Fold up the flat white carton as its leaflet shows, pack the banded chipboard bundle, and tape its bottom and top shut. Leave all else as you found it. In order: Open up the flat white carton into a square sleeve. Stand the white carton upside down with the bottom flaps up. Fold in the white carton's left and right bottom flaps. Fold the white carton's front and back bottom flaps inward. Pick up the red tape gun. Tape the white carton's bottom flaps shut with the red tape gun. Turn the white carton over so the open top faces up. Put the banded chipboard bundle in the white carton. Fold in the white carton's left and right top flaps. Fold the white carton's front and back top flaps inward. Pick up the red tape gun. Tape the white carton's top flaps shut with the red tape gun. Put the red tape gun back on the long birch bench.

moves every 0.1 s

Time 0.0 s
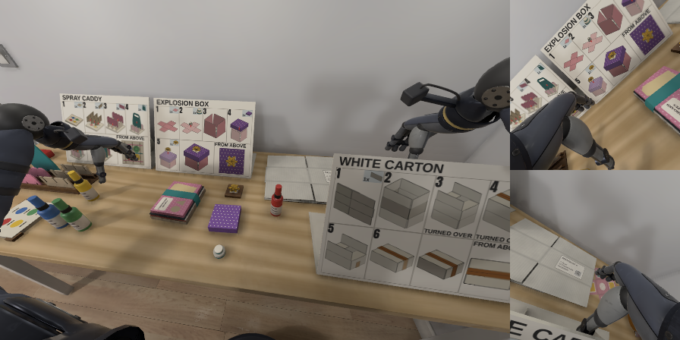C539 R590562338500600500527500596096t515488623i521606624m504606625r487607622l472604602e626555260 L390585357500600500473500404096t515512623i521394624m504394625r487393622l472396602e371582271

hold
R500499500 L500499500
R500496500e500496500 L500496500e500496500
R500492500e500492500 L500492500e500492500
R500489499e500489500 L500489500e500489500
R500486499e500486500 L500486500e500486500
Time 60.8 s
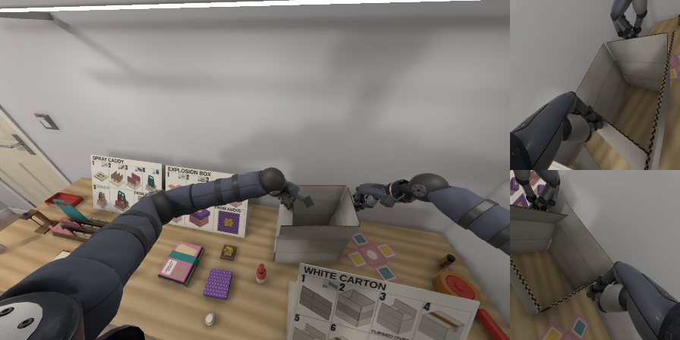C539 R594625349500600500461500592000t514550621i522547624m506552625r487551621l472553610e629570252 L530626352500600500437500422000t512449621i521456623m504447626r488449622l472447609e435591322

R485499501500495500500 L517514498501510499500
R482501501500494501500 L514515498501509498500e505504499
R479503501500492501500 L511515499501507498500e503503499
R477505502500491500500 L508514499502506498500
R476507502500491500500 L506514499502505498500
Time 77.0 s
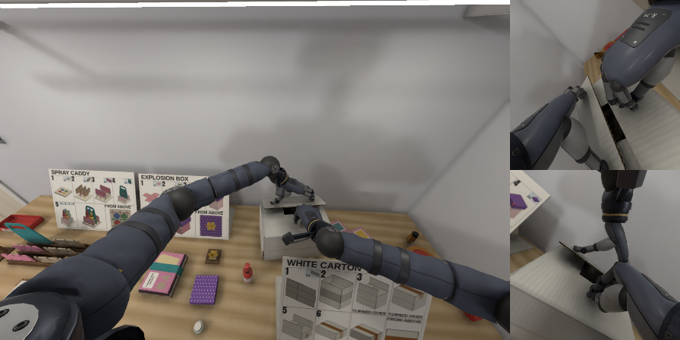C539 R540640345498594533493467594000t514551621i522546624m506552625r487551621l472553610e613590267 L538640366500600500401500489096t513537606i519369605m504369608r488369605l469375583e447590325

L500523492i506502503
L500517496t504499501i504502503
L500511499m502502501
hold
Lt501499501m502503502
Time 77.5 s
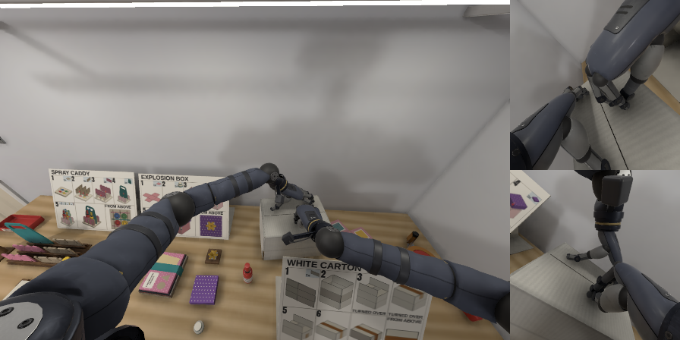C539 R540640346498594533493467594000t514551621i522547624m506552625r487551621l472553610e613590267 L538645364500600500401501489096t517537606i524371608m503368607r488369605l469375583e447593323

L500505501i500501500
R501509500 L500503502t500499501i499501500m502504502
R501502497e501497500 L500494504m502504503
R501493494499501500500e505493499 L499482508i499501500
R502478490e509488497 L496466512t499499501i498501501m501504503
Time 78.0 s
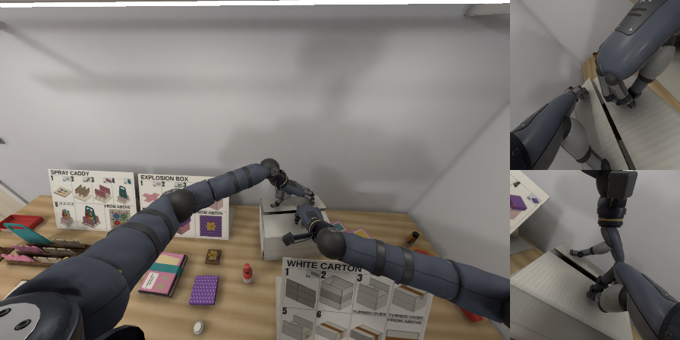C539 R540639344498595532494468594000t514551621i522547624m507553625r487551621l472553610e614588267 L538641365500600500401500490096t517536606i523371607m505371609r488369605l469375583e447591323

R504467486501500501500t506524485r500501500l500501500e512484495 L492456512500498501500i498501501m500501501
R505469489499500500500t503508495i499498498m498499498r499511502l498510502 L489463506500493500500t499500500m499498499
R505477494496500500500t501475505i500524504m498522502r499528503l497525502 L487475500500487500500i500499499e480487504
R505482498495500500500t500454504i502544502m499535501r499538500l500536499 L485484497499483500500t499501499
R507485499494500499500t501454506i501539502m499538501r501528499l502529496 L484488496499482500500
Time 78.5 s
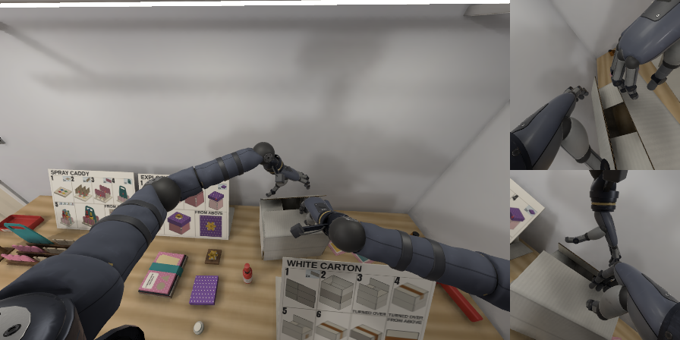C539 R543624339498596528494472596042t514521626i523578628m505579627r486583624l470584611e619580266 L531623367500600499405500469096t515536606i521371607m504370609r488369605l469375583e438583326

R508486499494500499500t501467499i499522498l502516496 L482491493500482500500
R509486499494500500500t501486499i498510498r501507499l502508497 L482491491500481500500
R511488499494500500500t501493499m500503499 L483491490500481500500
R515490500495500500500t500503499i499499499m500496499r500498499l501495501 L484491490500482501500t500496504i500504504m500505504r500505504l501504505
R526492500496504500500t500510500i500496500r500491499l500496502 L487493490499482500500t500489509i500512510m500513510r500513510l503510511
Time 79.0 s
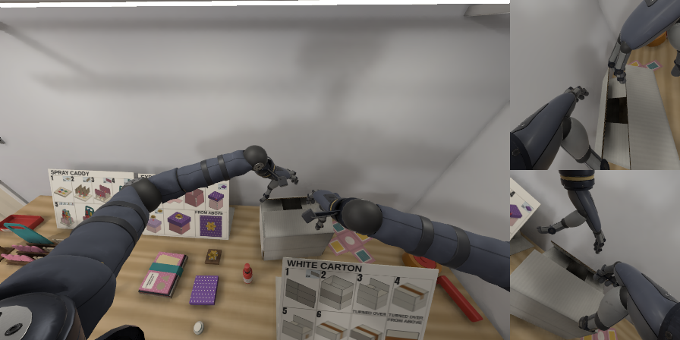C539 R550617338498598518494482598073t515503624i521591625m504591625r487591622l473591608e622573264 L522618362500600500421500439096t515535608i521372609m504372611r488372607l470377586e427582324

R538493501496508500500t500504500i500495500m500495500r500496500l500497501e514489482 L490495491499482500500t500488509r500513510l502511511
R547497501497510500500t500505500i500495500m500495500r500495500l500496501e516489477 L492495491500482501500t500490507i500512509m500512509r500512509l502511510
R552501501498511500500i500495500m500495500e516491474 L493496491500483501500t500494504i500505503m500505503r500505503l500505504
R554503501498511501500t500505500i500498500m500499500l500497500 L493497491500483500500t500496503i500505504m500505503r500504503l500503503
R554502502498511501500t501517499i500492500m500496500 L493497491500483500500t500497502i500503502m500502501
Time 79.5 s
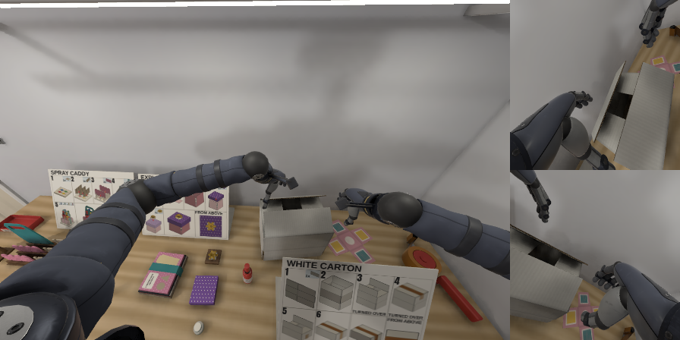C539 R574617339500599513512487598060t515510624i521585625m504585625r487585622l473586610e629568252 L517616358500600500443500418096t515521618i521385619m504386621r488385617l472389597e425582324

R554502502498512500500t500506500i500496500m500498500 L494497491500484500500t500498502i500502501
R554502503498512500500t500496500i500501500m500499500 L494497491499484500500t500492502i500509503m500505501
R554502502497511500500i500504500e506492485 L494497490499483501500t500501499i500501500m500501500
R554502501497511500500 L495497490500483501500t500500499i500499500m500499500
R554502500498512500500 L495497490500483500500e509500502
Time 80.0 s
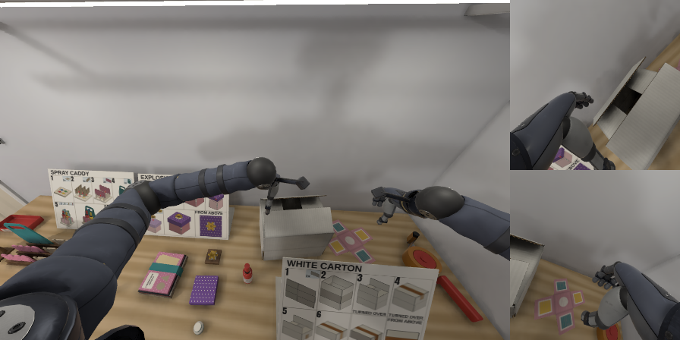C539 R607618340502600508535492593059t515510624i521584625m504584625r487584622l472586609e634565242 L514614352501600499475500403096t515518619i521389621m504388622r488387618l472390598e428584324

R552502498498512500500 L495497491500484500500e509499502
R547501492500514501500 L496497494500489501500
R542501486501516502500 L498499497500494501500
R537502480502517503500 L499500498
R534501477502518503500
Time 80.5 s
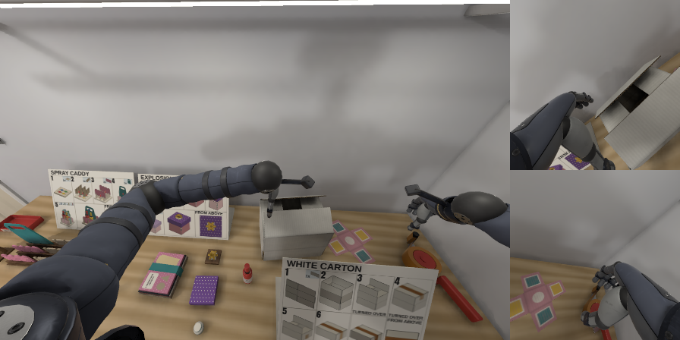C539 R630619333500600508560494580059t515510624i521584625m504584625r487584622l472586609e636564232 L512614350500600500490500401096t515518619i521388621m504387622r488387618l472390598e431584324

R533500476502518503500
R533501476503518503500
R533502475503518503500
R533501475502518503500
R533501475502518503500
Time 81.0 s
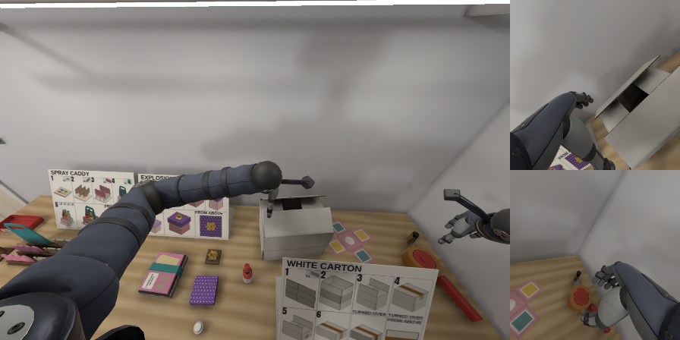C539 R649620320497599513584495554059t515510624i521584625m504584625r487584622l472586609e637563220 L512614350500600500489500401096t515518619i521388621m504387622r488387618l472390598e431584324

R533501475502518503500
R533501475502518503500
R533501475502518503500
R532502476502517503500
R531505476502517503500
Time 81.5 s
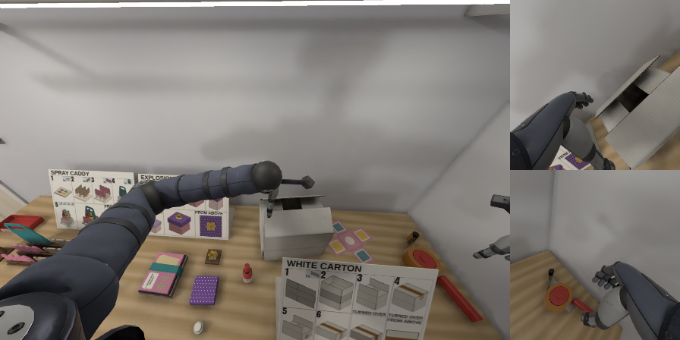C539 R665620308497598518596498526059t515510624i521584625m504584625r487584622l472586609e637561212 L512614350500600500489500401096t515518619i521388621m504387622r488387618l472390598e431584324

R528513476502514502500
R525523477502511501500
R521536479501506501500
R516543482
R510539486
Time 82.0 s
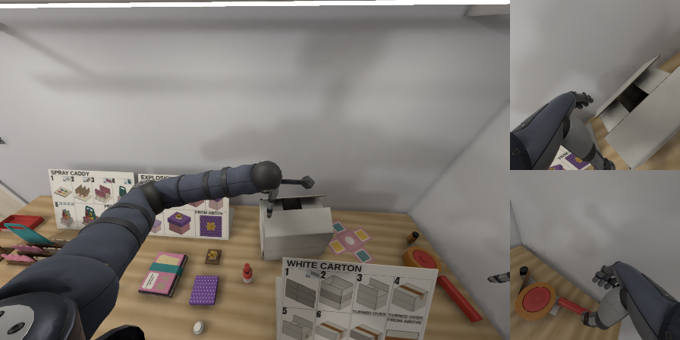C539 R678638295497598521599501510059t515510624i521584625m504584625r487584622l472586609e637562209 L512614350500600500489500401096t515518619i521388621m504387622r488387618l472390598e430584324

R506528490
R503514494
hold
hold
hold
hold
